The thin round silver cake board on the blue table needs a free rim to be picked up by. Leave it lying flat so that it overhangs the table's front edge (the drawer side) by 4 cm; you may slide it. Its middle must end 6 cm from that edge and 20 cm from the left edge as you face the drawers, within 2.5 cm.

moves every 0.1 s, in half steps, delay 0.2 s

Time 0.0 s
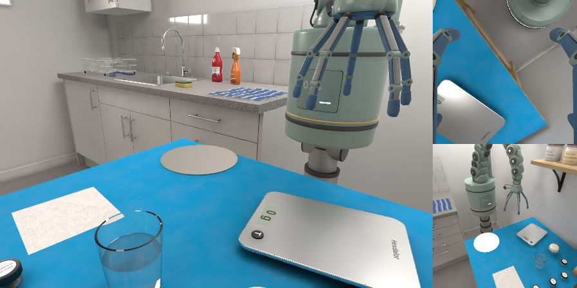C519 R563522378500600500576500435182t500400692i595469692m559581692r441581692l405469692e567398404

hold
R491502505t500506500i494502500m497495500r503495500l506502500
R479506512500502500500t500512500i489504500m493491500r507491500l511504500
R463510522499504502500t500511500i489503500m493491500r507491500l511503500
R450516530499506502500t500508500i490503500m494491500r506491500l510503500
R438522537499510502500t500505500i490503500m494491500r506491500l510503500
R427526543499512502500t500505500i490503500m494491500r506491500l510503500
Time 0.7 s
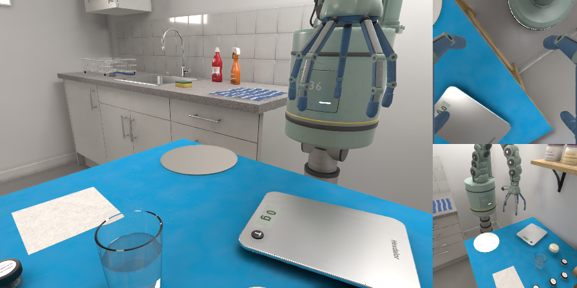C519 R556524382500600500574500433160t500413692i581474692m550569692r450569692l419474692e561399406

R421530549500514504500t500506500i490503500m494491500r506491500l510503500
R418534552500516504500t500508500i490503500m494491500r506491500l510503500
R415540553499516506500t500508500i496501500m498497500r502497500l504501500
R412544555499516506500t500509500i496501500m498497500r502497500l504501500
R412546554499516506500t500509500i497501500m498497500r502497500l503501500
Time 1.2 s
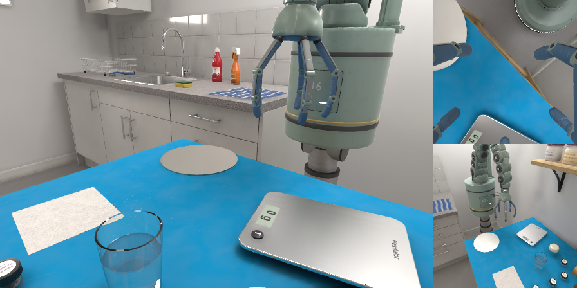C519 R534533394497600499565501424130t500425692i566478692m541556692r459556692l434478692e545405413

R415550548497518505500t500502500i491503500m495492500r505492500l509503500
R422554547498516504500t500513500i475508498m484478498r516478498l525508498
R430554544500514504500t500502500i501500500m501501500r499501500l499500500
R439554535499512506500
R449552529499510506500
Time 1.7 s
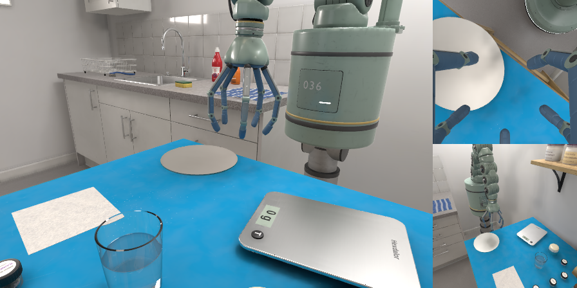C519 R513546408495600499553502415097t500439692i550484691m530542691r470542691l450484691e526417421

R461544521500508504500
R473536516
R485522508499502502500
R495508502
R500502500
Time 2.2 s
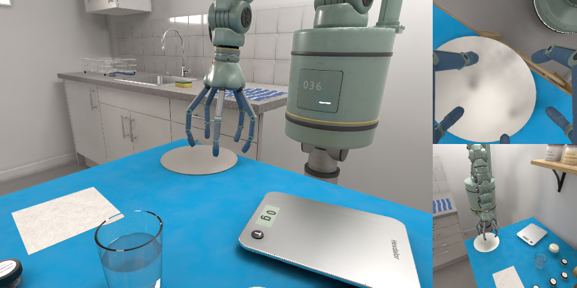C519 R503557413493600499548502412120t500434692i563480692m539553692r461554692l437480692e519427423

hold
hold
R500508500
R501520498
R501526498
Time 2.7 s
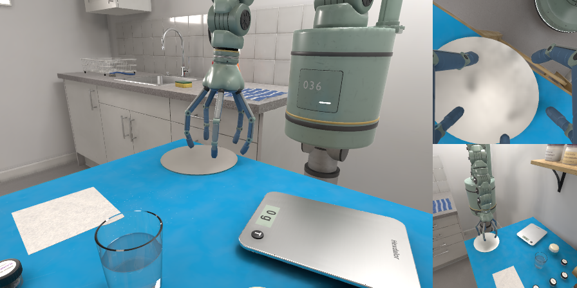C519 R503558413492600498548502412120t500434692i563480692m539554692r461554692l437480692e518428423

R500518500
R494506499
R484500497
R466502493
R446502488
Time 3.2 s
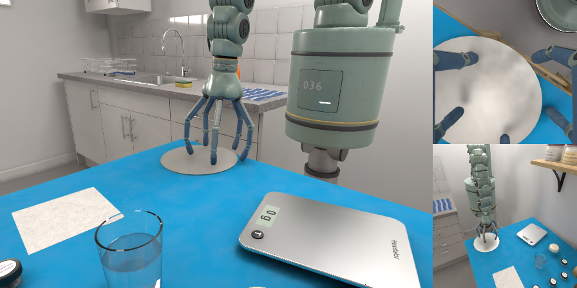C519 R502562413493600498548502412120t500434692i563480692m539554692r461554692l437480692e517432422

R429504486
R418504485
R412502485
R407502482
R413500483500500504500i499500500
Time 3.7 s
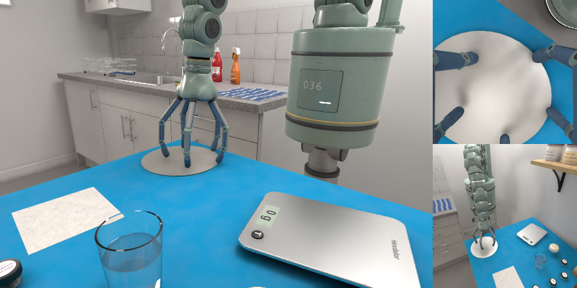C519 R483562409494600498548501412120t500434692i564479692m539554692r461554692l437480692e508437426

R425500486i499500500
R443502489
R464504492
R477504493m499498500
hold
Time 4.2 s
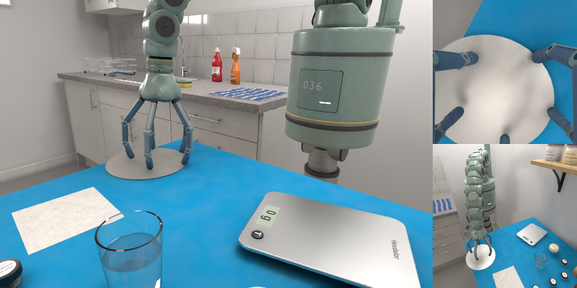C519 R466562406493600498548502412121t500434692i563479692m540555692r461554692l437480692e504444422

hold
R500502500m498497501
R504490502
R508472502t500496500i503499500m500500501r498503500l497499500
R513446502t500492500i507498500m504506500r496506500l493498500
R515428501
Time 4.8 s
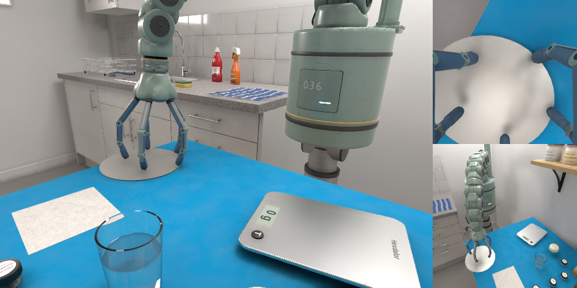C519 R464561406492600498548502412120t500434692i563479692m539553692r461554692l437480692e504445422

R514418502
R514420502
R513438504
R508456502
R504480500
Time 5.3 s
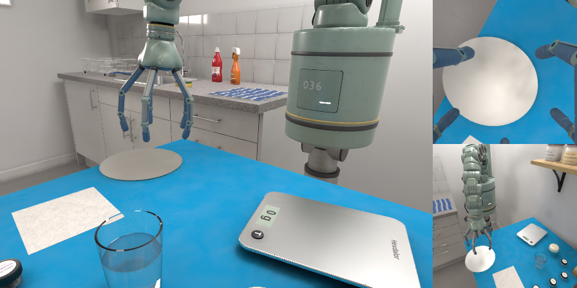C519 R469542406491600498548502412134t500426692i570477692m543559692r457559692l430477692e508425427

hold
R500500500
hold
hold
hold
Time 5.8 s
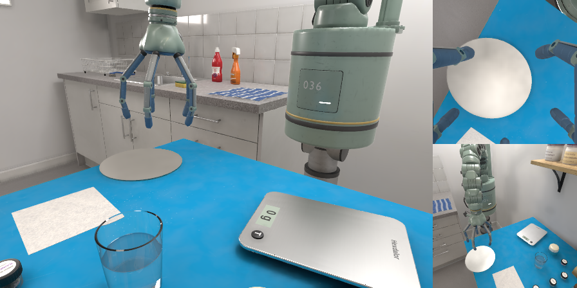C519 R470538407492600498548502412134t500426692i570477692m543559692r457559692l430477692e508423427

hold
hold
hold
hold
hold
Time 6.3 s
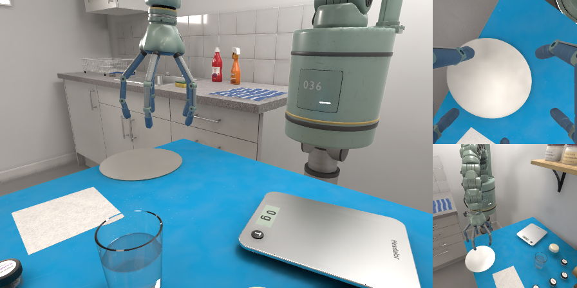C519 R469538407492600498548502412134t500426692i570477692m543559692r457559692l430477692e508423427

hold
hold
hold
hold
hold
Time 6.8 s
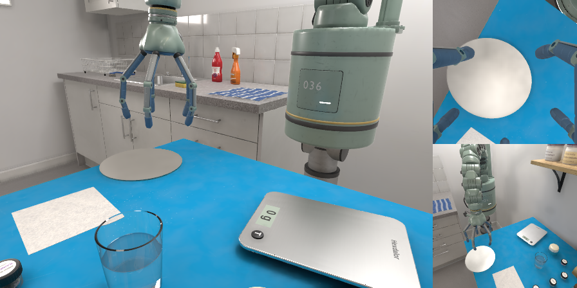C519 R469538407492600498548502412134t500426692i570477692m543559692r457559692l430477692e508423427

done
